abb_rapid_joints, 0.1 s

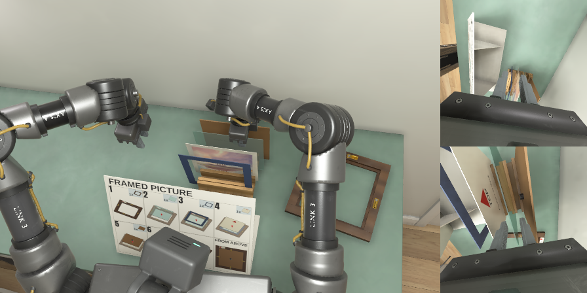R joints 122 4 -123 87 -62 33 88, 561 -81 213, 1 0 -100, 99 -11 1, 26. L joints 141 19 -127 106 -61 42 76, 491 182 318, 0 0 -100, 100 -10 0, 25. Torso joints 748. Camera -20 -178 1295, 45 13 -88, 9 -99 -10
T_ROB_R: MoveAbsJ [122.1,4.5,-122.7,86.8,-62.1,33.1,87.7], vmax, fine, tool0;
T_ROB_R: g_MoveTo 26.3;
T_ROB_L: MoveAbsJ [141.3,19.2,-126.7,105.6,-61.0,41.7,75.8], vmax, fine, tool0;
T_ROB_L: g_MoveTo 25.1;
Set_torso [748.1];

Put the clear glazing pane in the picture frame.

T_ROB_R: MoveAbsJ [121.6,4.6,-122.7,87.0,-61.9,32.4,87.9], vmax, fine, tool0;
